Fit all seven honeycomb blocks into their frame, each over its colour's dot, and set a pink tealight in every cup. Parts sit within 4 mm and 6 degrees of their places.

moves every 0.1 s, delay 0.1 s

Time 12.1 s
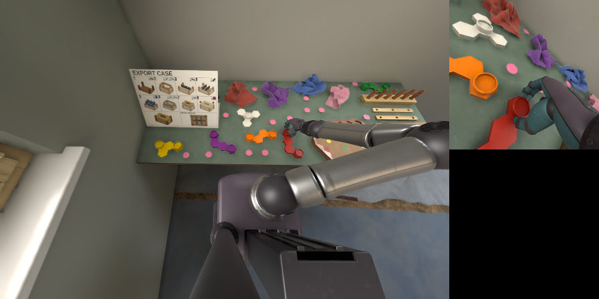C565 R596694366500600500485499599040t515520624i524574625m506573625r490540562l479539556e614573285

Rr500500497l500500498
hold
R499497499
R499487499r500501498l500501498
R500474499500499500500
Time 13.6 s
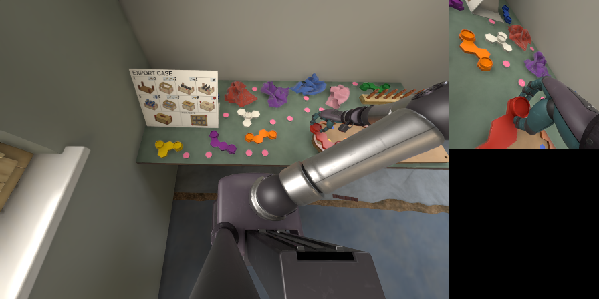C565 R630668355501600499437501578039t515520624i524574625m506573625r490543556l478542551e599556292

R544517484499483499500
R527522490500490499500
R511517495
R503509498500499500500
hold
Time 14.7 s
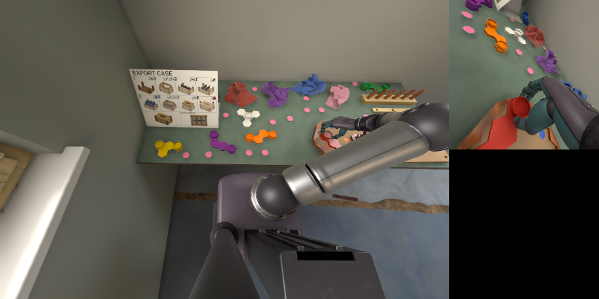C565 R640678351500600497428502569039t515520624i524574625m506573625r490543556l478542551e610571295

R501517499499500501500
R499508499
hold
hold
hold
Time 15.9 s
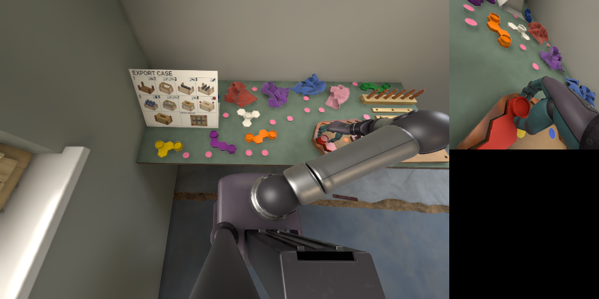C565 R641686351499600497428501569039t515520624i524574625m506573625r490543556l478542551e612577295

R498506498
R498505497t502515498
R498505497
R498504498
hold
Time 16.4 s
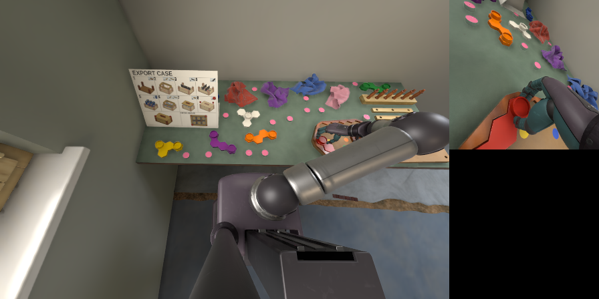C565 R641689350499600497428501569039t515520625i524574625m506573625r490543556l478542551e613578295

hold
Rt502514497m500494499
Rt501506499i500496499m500497499
Rt500499500i500501500m500501500
Rt500497500i500503500m500503500
Rt500496500i500505500m500505500
R500500499t500492500i500508500m500508500r500499502l500499501
Ri500505500m500505500r500498506l501498505
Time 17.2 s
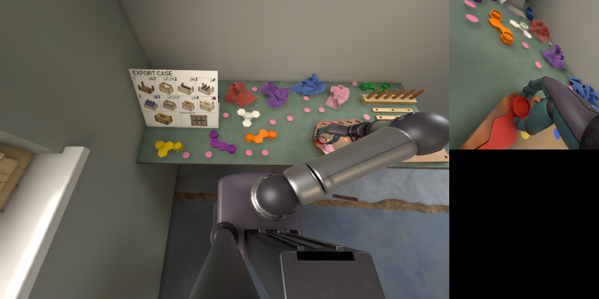C565 R641690350499600497428501569049t515516624i524579625m506579625r490543556l478542551e613578295

Rt500493500i500502500r500499505l500499503
R499499499r500499503l501498506
R499490499r500500502
R499476499501499500500r500500502l501499504e492484499
R498457500501498500500t500501500r500500502
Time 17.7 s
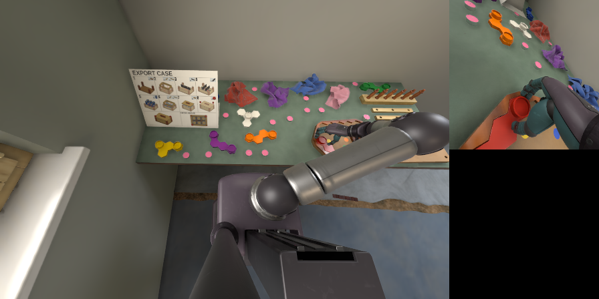C565 R641687350499600497428501569058t515509624i524582625m506581625r490541562l479539558e612577295

R496443501501497499500t500503500r500500502
R494434502501495499500r500500502l500500501
R491431504502494499500r500500502
R485432506502493499500
R479435510502494499500r500499501
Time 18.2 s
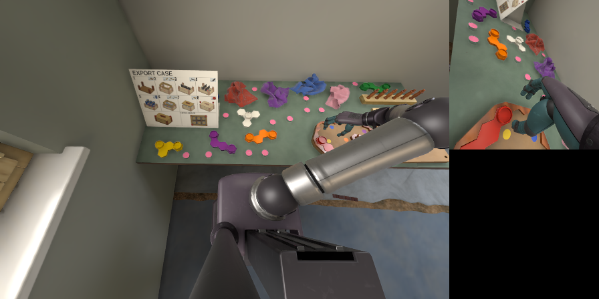C565 R638661352500600500423501564055t515512624i524582625m506581625r490541565l478539560e603561292

R471439515502493499500r500499501
R464445519502493499500
R455455523502493499500
R449465527502494499500
R443476530502494499500
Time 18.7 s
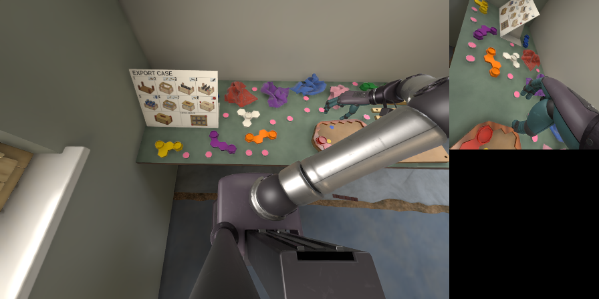C565 R623639361502600503417500556055t515512624i524582625m506581625r490540566l478539560e591548291

R440486531502493499500
R439493532502493499500
R439497532503493499500
R439498533503494499500
R439499532503494499500
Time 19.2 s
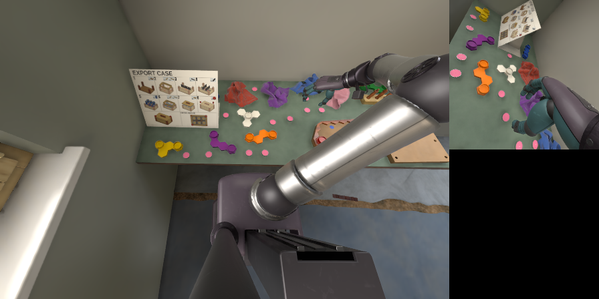C565 R598635375504600506412500548055t515512624i524582625m506581625r490540566l478539560e582543295

R439499532502494499500
R439499532503493499500
R439499532503493499500
R439499532503493499500e482502521
R439499533503494499500
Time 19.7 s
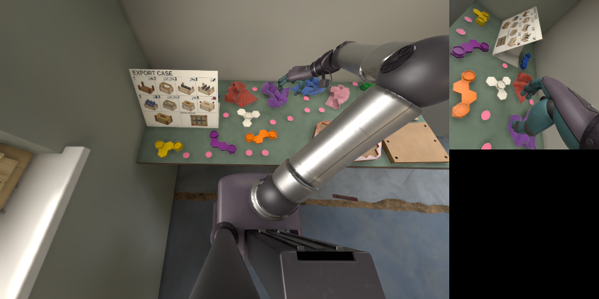C565 R572635390505599510408500539055t515512624i524582625m506581625r490540566l478539560e575543302

R439499533503494499500
R439499532503494500500
R440499532503493500500
R440499532503493500500
R439499533503493499500
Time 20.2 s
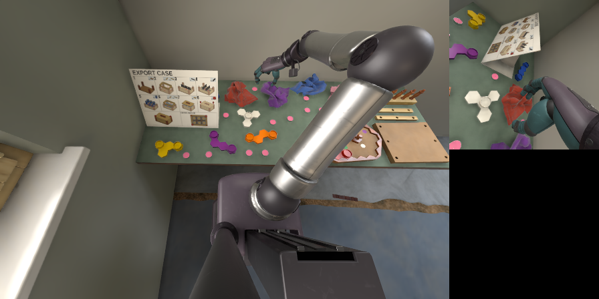C565 R546635404504599514404500529055t515512624i524582625m506581625r490540566l478539560e568546313

R439499533503494499500
R440499533503494499500
R440499532503493500500
R440499532503493500500
R440503532503493500500
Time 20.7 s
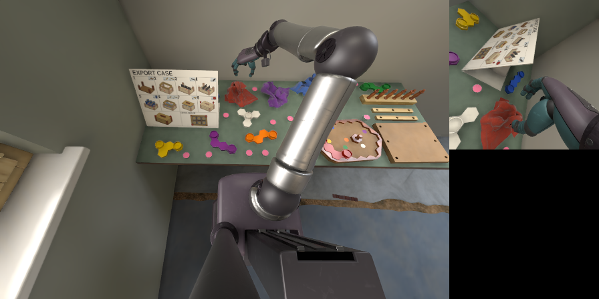C565 R518635421504598518402500519055t515512624i524582625m506581625r490540566l478539560e558553326

R441507532503494500500
R444517530503494500500
R447527528503494500500
R454539524503493500500
R461548521503493500500
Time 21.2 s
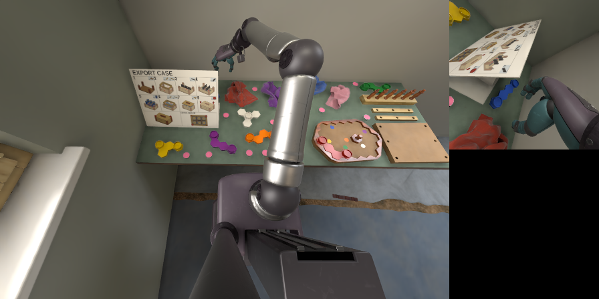C565 R497643433502598521401500510055t515512624i524582625m506581625r490540566l478539560e546568340

R470556516503493500500
R477561512503494500500
R484565508503494501500
R490566505503494501500
R495561502503495501500
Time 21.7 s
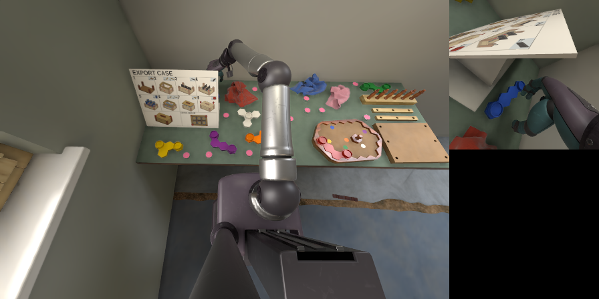C565 R486672439500597525400500500055t515512624i524582625m506581625r490540566l478539560e539589349

R498552500
R500535499
R501518499501499500500
hold
hold
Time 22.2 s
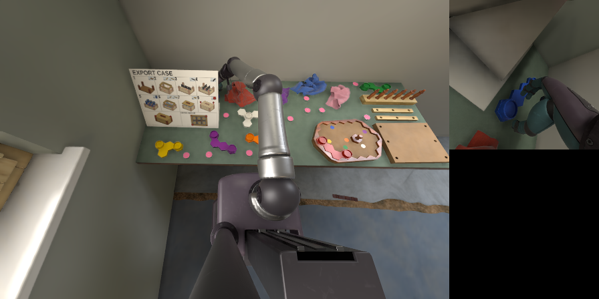C565 R486684439499596527400500497055t515512624i524582625m506581625r490540566l478539560e539599352

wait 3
R502498499
hold
R502498499
hold
hold
R502505499
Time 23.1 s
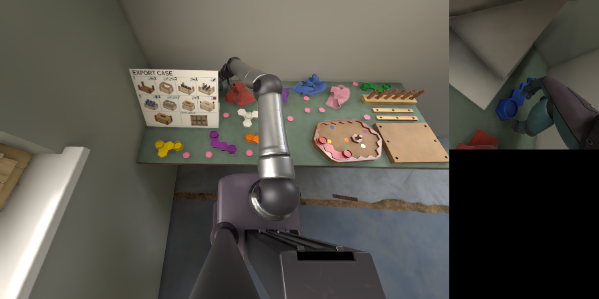C565 R486684439499596527400500497055t515512624i524582625m506581625r490540566l478539560e539599352

R502513498
R502521498
R501524498
R501519499
R501512499
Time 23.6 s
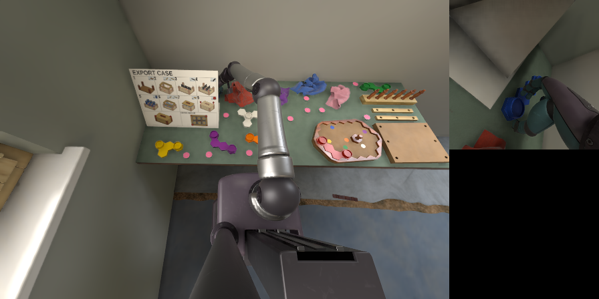C565 R486692439499596527400500497055t515512624i524582625m506581625r490540566l478539560e539605352

hold
hold
hold
Rt500505500i500495500m500496501
hold
Ri500495500m500495500
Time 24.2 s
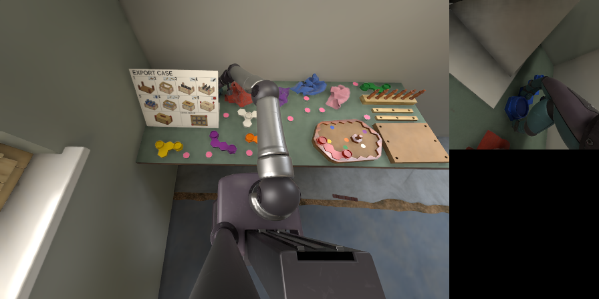C565 R486693439499596527400500497049t515515625i524578625m506579626r490540566l478539560e538606352

Rt500504500i500495500m500494500
Rt500504500i500495500m500494500
Rt499504500i500495500m500495500
Rt500503499i500498499m500498499
Rt501513498i499495499m500495498r500500498l500500498
Rt502522495i499491498m500491497r500500497l501500497
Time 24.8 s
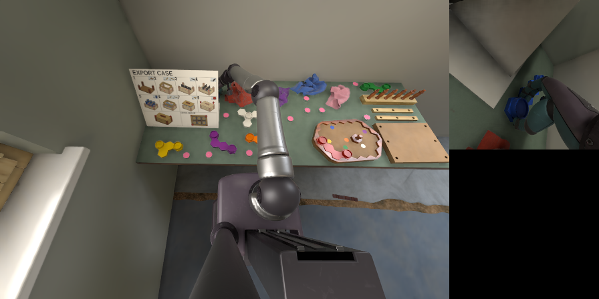C565 R486693439499596527400500497042t515517624i524574625m506573625r490540566l478539560e538606352

Rt502524495i499489498m500489497
Rt502524494i499488497m500488496r500500497l501501497
Rr500500497
Rl501501498
Ri498488498r500500497l500500498
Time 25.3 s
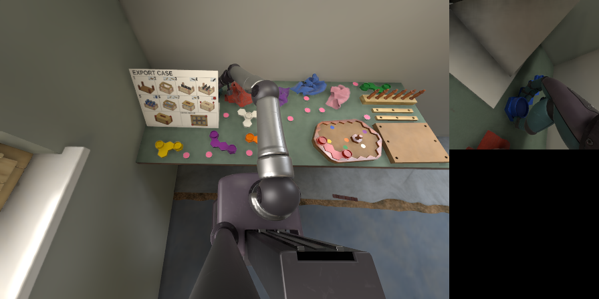C565 R486693439499596527400500497039t516519624i525573625m507573625r490540561l479540555e538606352

hold
Rr500501497l500500498
R500492499500501500500
R500479499
R505462497500504500500r499501498l500501499
R512448495500508500500e510449491
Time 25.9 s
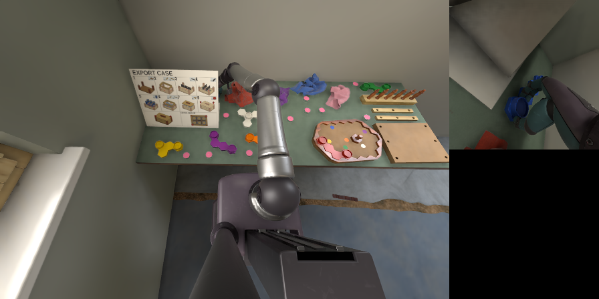C565 R486688439500596527400500499039t516520624i524573625m507573625r490541557l479540552e539601352

R523445490500514500500e517436485
R533452486500519500500r500502499l500501499e521435480
R542464482500522500500e525441477
R547475481500524500500e524449475
R550483480500524500500e522457475
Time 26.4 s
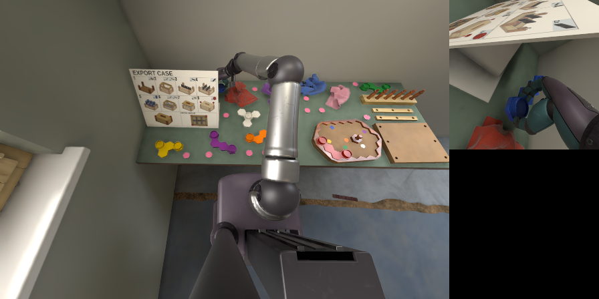C565 R500670433507596526403500525039t516520624i524573625m507573625r490543556l478542551e548575343

R550489480500524500500e520463476
R551493479501523500500e518469477
R552496479501523500500
R552498479501524500500
R551499480500524500500
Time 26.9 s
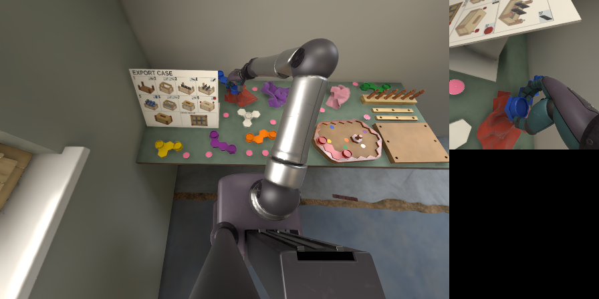C565 R522667425515596523418499557039t516520624i524573625m507573625r490543556l478542551e556561333

R551499480500524500500
R551499480500524499500
R552499479500524499500
R551499479500523499500
R551499480501523500500
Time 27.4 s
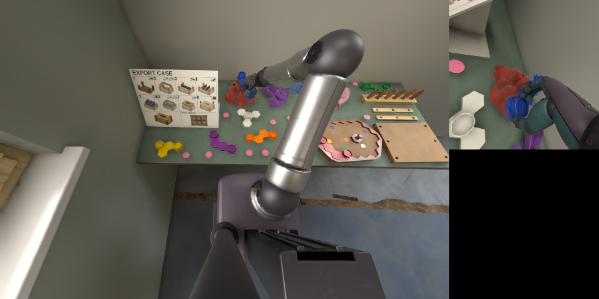C565 R544667416523596516443500582039t516520624i524573625m507573625r490543556l478542551e559553326

R552499480501524499500
R551499480500524499500
R552499480500524499500
R551499480500523499500
R552499480500524499500
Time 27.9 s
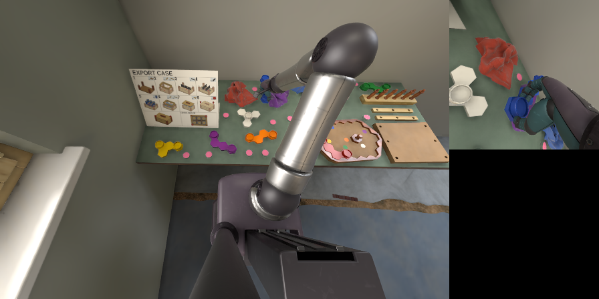C565 R568667407528596506478500598039t516520624i524573625m507573625r490543556l478542551e557548321

R551499480500524499500
R551499480501524499500
R551499481501524499500
R552499480500524499500
R552499480500524499500
